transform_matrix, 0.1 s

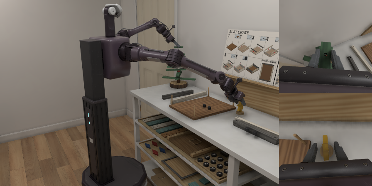R 547 -722 76, 70 -5 -71, -8 -100 0, 44. L 738 -6 365, 54 -45 -71, -64 -77 0, 29. Base. Camera -929 -1543 668, 59 75 -30, 78 -63 -4
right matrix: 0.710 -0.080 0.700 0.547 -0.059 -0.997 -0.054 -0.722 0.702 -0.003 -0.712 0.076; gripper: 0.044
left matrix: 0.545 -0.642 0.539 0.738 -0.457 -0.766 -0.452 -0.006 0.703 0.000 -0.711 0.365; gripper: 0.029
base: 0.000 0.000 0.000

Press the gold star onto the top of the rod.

right matrix: 0.706 -0.086 0.703 0.550 -0.063 -0.996 -0.060 -0.723 0.706 -0.002 -0.708 0.060
left matrix: 0.541 -0.641 0.544 0.739 -0.455 -0.767 -0.452 -0.006 0.708 -0.003 -0.707 0.362; gripper: 0.000
